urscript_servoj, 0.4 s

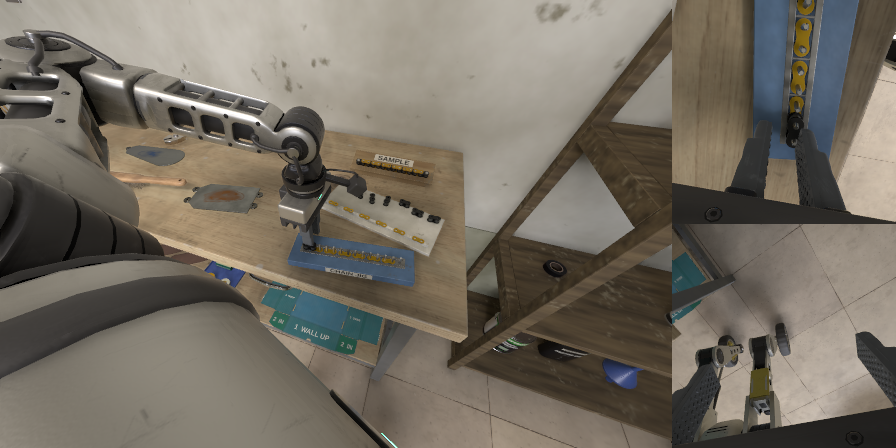R joints -24 127 36 113 -57 82 -140, 372 -279 235, 0 0 -100, 0 -100 0, 110. L joints 108 75 -119 133 -95 79 -15, 311 280 59, 0 1 -100, -95 -31 0, 21. Torso joints 434. Base. Head 39 48. Camera 102 49 426, 53 42 -74, 62 -78 0
servoj([-0.4253, 2.2215, 0.6220, 1.9800, -0.9933, 1.4303, -2.4373]) # right
rq_move(0) # right
servoj([1.8892, 1.3113, -2.0842, 2.3233, -1.6573, 1.3704, -0.2574]) # left
rq_move(207) # left
set_torso([0.434])
set_base([0.000, 0.000, 0.0000])
set_head([0.6744, 0.8320])

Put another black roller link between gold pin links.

servoj([-0.4301, 2.2200, 0.6189, 1.9847, -0.9991, 1.4227, -2.4350]) # right
servoj([1.8628, 1.1413, -2.0538, 2.0325, -1.5626, 1.3277, -0.6743]) # left
rq_move(200) # left
set_torso([0.437])
set_base([0.000, 0.000, 0.0001])
